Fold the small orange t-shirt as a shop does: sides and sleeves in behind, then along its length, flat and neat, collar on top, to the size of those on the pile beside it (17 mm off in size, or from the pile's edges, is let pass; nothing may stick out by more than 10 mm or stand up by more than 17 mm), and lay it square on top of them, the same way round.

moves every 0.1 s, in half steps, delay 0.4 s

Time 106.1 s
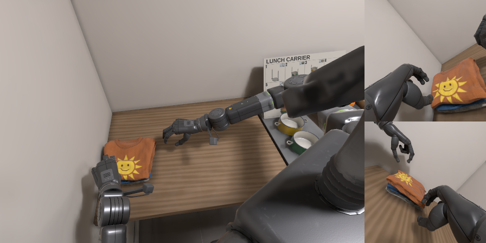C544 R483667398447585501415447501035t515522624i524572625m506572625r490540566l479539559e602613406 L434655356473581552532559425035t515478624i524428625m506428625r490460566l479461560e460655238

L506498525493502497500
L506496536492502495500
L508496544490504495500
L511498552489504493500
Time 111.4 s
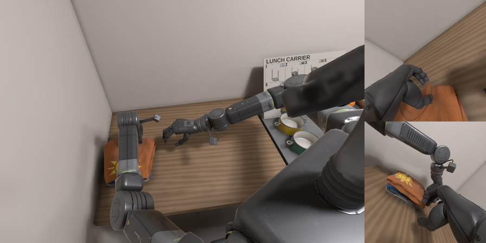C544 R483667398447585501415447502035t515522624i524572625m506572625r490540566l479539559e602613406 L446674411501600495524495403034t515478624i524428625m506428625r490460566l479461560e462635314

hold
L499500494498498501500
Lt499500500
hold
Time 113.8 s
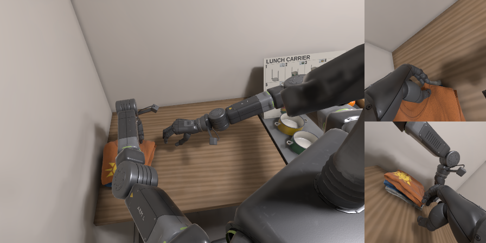C544 R483667398447585501415447502035t515522624i524572625m506572625r490540566l479539559e602613406 L447675408507595470523469408017t515462625i524434625m506427626r490460566l479461560e465621324

hold
Li500501500
Lt501492497i499507499m500507499r500500499l500500499
Lt501492497r500499498l500500498
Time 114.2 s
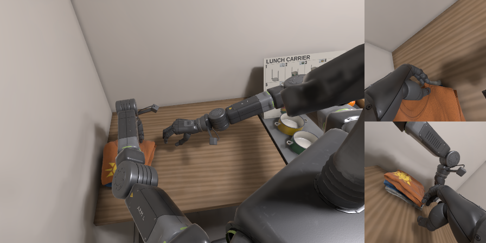C544 R483667398447585501415447502035t515522624i524572625m506572625r490540566l479539559e602613406 L447675408507595470523469408012t515458625i524434625m506427626r490460566l479461560e465621324

hold
Lt500496499i500503500m500505499r500499498
Ll500500499
Li500503499r500500498
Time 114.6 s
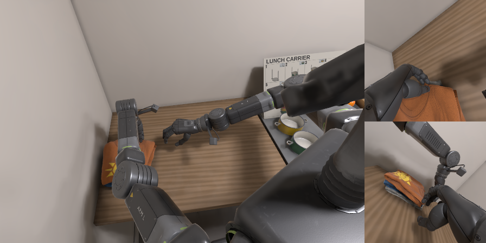C544 R483667398447585501415447502035t515522624i524572625m506572625r490540566l479539559e602613406 L447675408507595470523469408003t515452624i523437625m506430625r490460566l479461559e465621324

Lt501496499i500503499m500503499l500499499
L501496497t501498499m500502499
L501494497t500507501i500498500m500499500r500500501l501500500
L501490497t500522502i500492500m500495500r500500502l500500501
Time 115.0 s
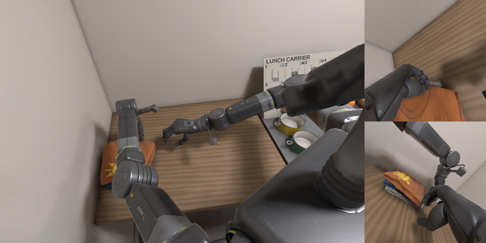C544 R483667398447585501415447502035t515522624i524572625m506572625r490540566l479539559e602613406 L447675408507595470523469408000t515449623i523440625m506434625r490459564l478461558e465621324

L501486497t501523501i500489500m500493501l500501503
L501484497t500523500r500500502l500500502
L500486496503502501500
L500490496507504500500r500501502
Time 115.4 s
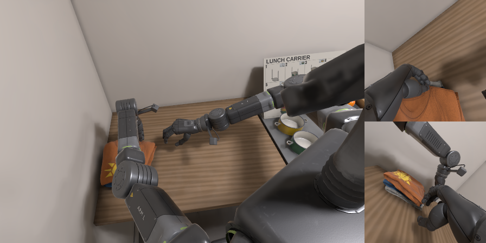C544 R483667398447585501415447502035t515522624i524572625m506572625r490540566l479539559e602613406 L447674408507595470523469408000t515451624i524439625m506435624r490459563l479460557e465621324

L499494494513506502500
L497494492517506504500
L499494491519508505500
L499494491521508503500
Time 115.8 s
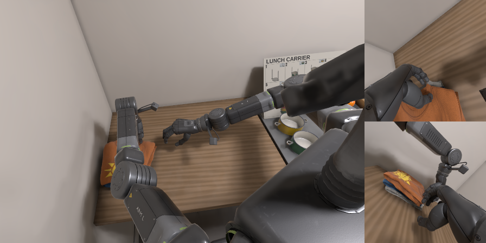C544 R483667398447585501415447502035t515522624i524572625m506572625r490540566l479539559e602613406 L447672408507595471523470407033t515476624i524429625m506429625r490459565l478461559e464621324

L499498494520508502500
L499498494515506502500
L500498496508504502500
hold
